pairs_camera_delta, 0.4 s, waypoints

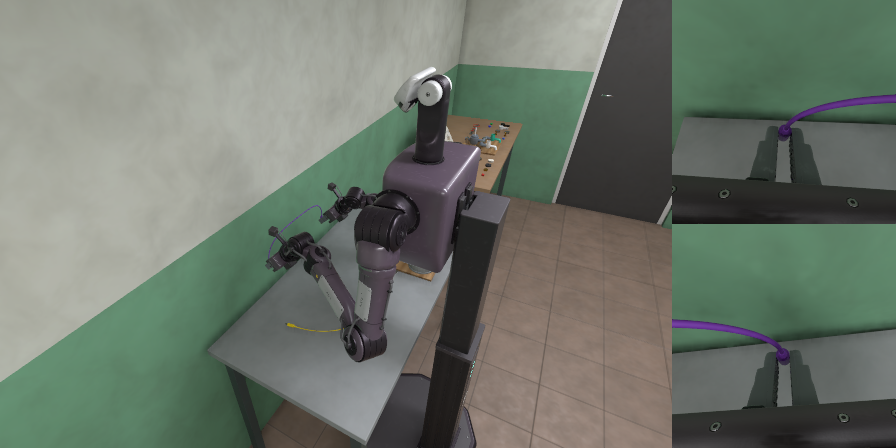R -52 -20 1519, -58 37 73, 54 -50 68, 11. L -228 141 1294, -58 37 72, 55 -48 69, 11. Base. Camera 1095, -4 -83 -56

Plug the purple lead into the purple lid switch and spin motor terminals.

R: position x=+2 y=-1 z=+1 rotation rx=-0.2 ry=-0.3 rz=+0.5 grip=-11 | L: position x=+2 y=-2 z=+0 rotation rx=-0.1 ry=-0.1 rz=+0.1 grip=-5 | base forward=-27 left=-61 turn_left=-0.4
